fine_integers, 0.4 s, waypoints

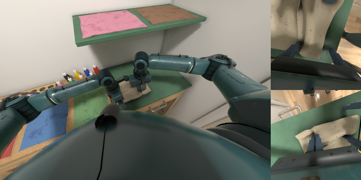R 415 -113 859, 0 1 -100, -11 99 0, 2. L 393 3 818, -1 -22 -98, -99 -17 4, 98. Base. Head -13 54. Camera 100 -16 1309, 57 -13 -81, -22 -97 0
41541,-11274,85901,-1786,31315,76,225,39303,255,81838,22671,-19068,2017,9809,0,0,0,-2256,9454

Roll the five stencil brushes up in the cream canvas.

41475,-12090,83983,-1787,31304,72,1725,39256,284,81627,22651,-19017,1914,9806,0,0,-2,-2257,9454
